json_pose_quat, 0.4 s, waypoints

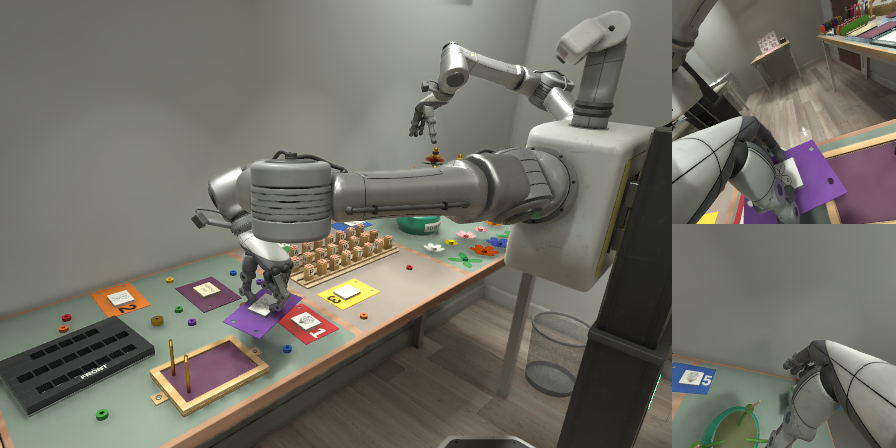R 602 -305 317, 1 0 -100, 87 -49 0, 104, tips 9 -10 133, 25 112 135, 7 113 135, -11 113 131. L 420 491 100, -4 12 -99, 98 22 -1, 23, tips 15 -23 122, 18 -75 124, 7 -48 68, -11 -46 60. Base. Camera -182 966 569, 62 -69 -36, -73 -68 5
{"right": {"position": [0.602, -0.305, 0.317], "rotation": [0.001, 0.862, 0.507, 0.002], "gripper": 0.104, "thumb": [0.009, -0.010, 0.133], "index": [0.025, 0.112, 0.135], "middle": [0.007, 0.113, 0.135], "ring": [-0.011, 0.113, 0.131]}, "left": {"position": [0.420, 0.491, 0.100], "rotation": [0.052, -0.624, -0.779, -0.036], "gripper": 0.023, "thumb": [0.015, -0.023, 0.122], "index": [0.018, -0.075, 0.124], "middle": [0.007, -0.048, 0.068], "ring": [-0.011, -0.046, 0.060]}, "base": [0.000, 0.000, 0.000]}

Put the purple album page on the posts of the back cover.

{"right": {"position": [0.602, -0.304, 0.318]}, "left": {"position": [0.426, 0.596, 0.107], "rotation": [0.049, -0.726, -0.685, -0.047], "gripper": 0.008, "thumb": [0.016, -0.033, 0.120], "index": [0.019, -0.065, 0.121], "ring": [-0.011, -0.046, 0.061]}}
